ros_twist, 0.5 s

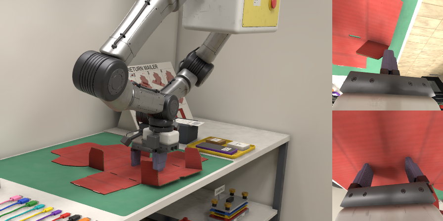R 228 59 15, 0 0 -100, 100 -2 0, 80. L 100 196 75, -1 0 -100, -100 5 1, 0. Camera -701 1506 546, 51 -84 -20, -85 -53 7

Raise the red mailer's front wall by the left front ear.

right_twist: {linear: {x: 0.004, y: 0.004, z: 0.023}, angular: {x: 0.01, y: 0.00, z: -0.01}}
right_gripper: {position: 0.080}
left_twist: {linear: {x: -0.024, y: 0.002, z: -0.008}, angular: {x: 0.00, y: 0.02, z: 0.00}}
left_gripper: {position: 0.001}
